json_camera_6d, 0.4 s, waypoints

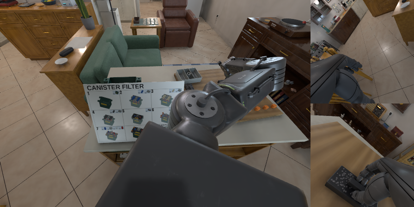R 491 -135 781, -2 54 84, 98 -14 11, 19, tips 12 23 105, 20 55 106, 6 56 105, -8 34 56, -18 32 50. L -523 164 74, 0 62 78, 89 35 -28, 81, tips 13 10 103, 18 -89 104, 3 -90 105, -11 -90 102, -24 -88 86. Base. Head -63 52. Camera 1404, 0 -62 -78
{"right": {"position": [0.491, -0.135, 0.781], "rotation": [-0.177, -0.831, 0.527, 0.984, -0.140, 0.110], "gripper": 0.019, "thumb": [0.012, 0.023, 0.105], "index": [0.020, 0.055, 0.106], "middle": [0.006, 0.056, 0.105], "ring": [-0.008, 0.034, 0.056], "little": [-0.018, 0.032, 0.050]}, "left": {"position": [-0.523, 0.164, 0.074], "rotation": [0.452, -0.699, 0.554, 0.892, 0.354, -0.282], "gripper": 0.081, "thumb": [0.013, 0.010, 0.103], "index": [0.018, -0.089, 0.104], "middle": [0.003, -0.090, 0.105], "ring": [-0.011, -0.090, 0.102], "little": [-0.024, -0.088, 0.086]}, "base": [0.000, 0.000, 0.000], "head": [-1.101, 0.901]}

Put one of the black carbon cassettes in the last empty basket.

{"right": {"position": [0.491, -0.135, 0.781], "rotation": [-0.176, -0.831, 0.527, 0.984, -0.139, 0.110], "gripper": 0.007, "thumb": [0.012, 0.028, 0.105], "index": [0.020, 0.047, 0.106], "middle": [0.006, 0.051, 0.105], "ring": [-0.008, 0.034, 0.055], "little": [-0.017, 0.032, 0.050]}, "left": {"position": [-0.523, 0.164, 0.074], "rotation": [0.452, -0.699, 0.554, 0.892, 0.354, -0.282], "gripper": 0.081, "thumb": [0.013, 0.010, 0.103], "index": [0.018, -0.089, 0.104], "middle": [0.003, -0.090, 0.105], "ring": [-0.011, -0.090, 0.102], "little": [-0.024, -0.088, 0.086]}, "base": [0.000, 0.000, 0.000], "head": [-1.099, 0.901]}
